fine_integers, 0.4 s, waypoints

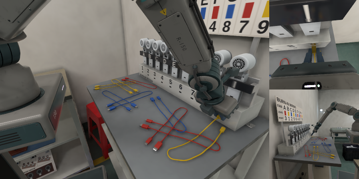R 699 -196 851, 57 9 -82, 16 -99 0, 15. Camera 309 -469 1173, 26 85 -46, 94 -32 -7
69883,-19616,85058,-29440,-2445,-9285,1470

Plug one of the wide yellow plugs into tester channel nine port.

69740,-19579,85043,-29440,-2444,-9286,2570
